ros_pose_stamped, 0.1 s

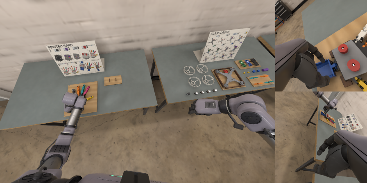R 349 -311 298, 0 0 -100, 9 100 0, 13, tips 15 27 124, 22 67 126, 5 44 74, -11 40 66, -27 38 59. L 347 556 57, 4 -10 -99, 36 -92 11, 23, tips 15 -19 124, 23 -71 126, 5 -43 74, -11 -40 66, -27 -38 59. Base. Camera 218 6 843, 39 4 -92, 11 -99 0
right_pose: {position: {x: 0.3495, y: -0.3115, z: 0.2979}, orientation: {x: 0.044, y: 0.999, z: -0.001, w: 0.000}}
right_gripper: {position: 0.0128}
right_thumb: {thumb_x: 0.0151, thumb_y: 0.0273, thumb_z: 0.1241}
right_index: {index_x: 0.0222, index_y: 0.0666, index_z: 0.1255}
right_middle: {middle_x: 0.0050, middle_y: 0.0436, middle_z: 0.0742}
right_ring: {ring_x: -0.0113, ring_y: 0.0400, ring_z: 0.0658}
right_little: {little_x: -0.0271, little_y: 0.0379, little_z: 0.0594}
left_pose: {position: {x: 0.3472, y: 0.5559, z: 0.0567}, orientation: {x: 0.981, y: 0.187, z: 0.011, w: 0.056}}
left_gripper: {position: 0.0227}
left_thumb: {thumb_x: 0.0150, thumb_y: -0.0194, thumb_z: 0.1241}
left_index: {index_x: 0.0226, index_y: -0.0707, index_z: 0.1258}
left_middle: {middle_x: 0.0050, middle_y: -0.0434, middle_z: 0.0744}
left_ring: {ring_x: -0.0113, ring_y: -0.0400, ring_z: 0.0659}
left_little: {little_x: -0.0270, little_y: -0.0376, little_z: 0.0594}
base: {forward: 0.0000, left: 0.0000, turn_left: 0.000}

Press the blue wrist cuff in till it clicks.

right_pose: {position: {x: 0.3495, y: -0.3114, z: 0.2979}, orientation: {x: 0.044, y: 0.999, z: -0.001, w: 0.000}}
right_gripper: {position: 0.0129}
right_thumb: {thumb_x: 0.0152, thumb_y: 0.0272, thumb_z: 0.1241}
right_index: {index_x: 0.0220, index_y: 0.0670, index_z: 0.1255}
right_middle: {middle_x: 0.0050, middle_y: 0.0436, middle_z: 0.0743}
right_ring: {ring_x: -0.0114, ring_y: 0.0402, ring_z: 0.0654}
right_little: {little_x: -0.0274, little_y: 0.0379, little_z: 0.0595}
left_pose: {position: {x: 0.3579, y: 0.5528, z: 0.0589}, orientation: {x: 0.978, y: 0.186, z: 0.017, w: 0.095}}
left_gripper: {position: 0.0170}
left_thumb: {thumb_x: 0.0148, thumb_y: -0.0242, thumb_z: 0.1241}
left_index: {index_x: 0.0219, index_y: -0.0693, index_z: 0.1257}
left_middle: {middle_x: 0.0050, middle_y: -0.0434, middle_z: 0.0738}
left_ring: {ring_x: -0.0115, ring_y: -0.0400, ring_z: 0.0652}
left_little: {little_x: -0.0273, little_y: -0.0375, little_z: 0.0590}
base: {forward: 0.0001, left: 0.0002, turn_left: 0.000}
